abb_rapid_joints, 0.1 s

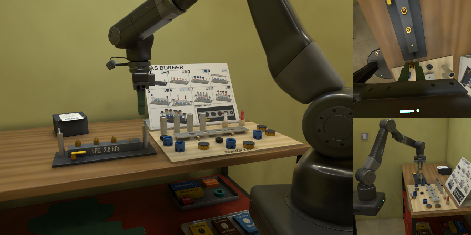R joints -54 40 74 0 66 -42, 438 400 143, 0 -1 -100, 99 11 0, 15. Torso joints 435. Base. Camera -409 337 325, 97 -6 -24, -6 -100 -1
MoveAbsJ [-53.5,39.6,74.3,-0.4,66.1,-42.5], vmax, fine, tool0;
g_MoveTo 15.3;
Set_torso [435.4];
Set_base [0.0,0.0,0.0];

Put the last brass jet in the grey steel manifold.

MoveAbsJ [-55.3,43.1,70.7,-0.1,66.2,-46.7], vmax, fine, tool0;
g_MoveTo 9.4;
Set_base [0.0,-0.1,0.0];
